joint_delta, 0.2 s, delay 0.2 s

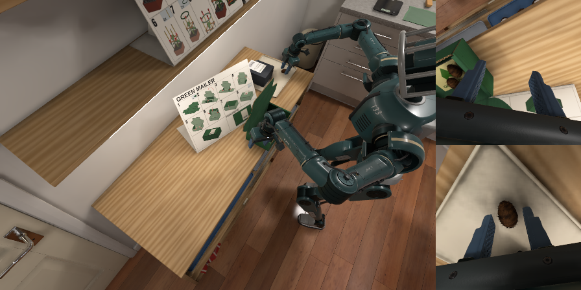R joints 101 69 -112 93 88 -72 -15, 487 -419 879, 15 -4 -99, -63 76 -12, 39. L joints 114 48 -109 97 100 -78 -9, 513 234 993, 17 -5 -98, 81 57 11, 60. Torso joints 349. Base. Camera 496 814 1863, 17 -50 -85, -95 -32 0

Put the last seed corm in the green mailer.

R493499499498497507501495 B500500500
